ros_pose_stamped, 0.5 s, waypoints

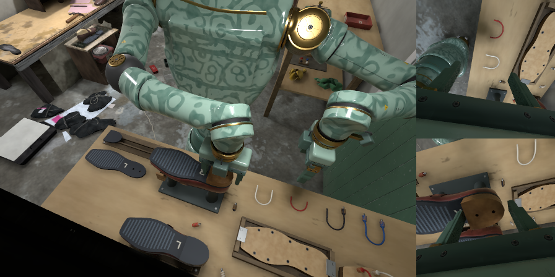R 442 135 1001, 0 1 -100, 1 100 1, 78. L 336 339 1006, 0 0 -100, 100 -2 0, 88. Base. Camera 686 163 1498, -56 -16 -81, -32 95 3
right_pose: {position: {x: 0.4415, y: 0.1345, z: 1.0011}, orientation: {x: 0.003, y: 1.000, z: 0.004, w: 0.002}}
right_gripper: {position: 0.0782}
left_pose: {position: {x: 0.3357, y: 0.3393, z: 1.0064}, orientation: {x: 0.713, y: 0.701, z: 0.000, w: 0.001}}
left_gripper: {position: 0.0877}
base: {forward: 0.0000, left: 0.0000, turn_left: 0.000}

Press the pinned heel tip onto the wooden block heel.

right_pose: {position: {x: 0.4359, y: 0.1102, z: 1.0359}, orientation: {x: 0.003, y: 1.000, z: 0.004, w: 0.002}}
left_pose: {position: {x: 0.3356, y: 0.3392, z: 1.0063}, orientation: {x: 0.713, y: 0.701, z: 0.000, w: 0.001}}
base: {forward: 0.0001, left: 0.0001, turn_left: 0.000}
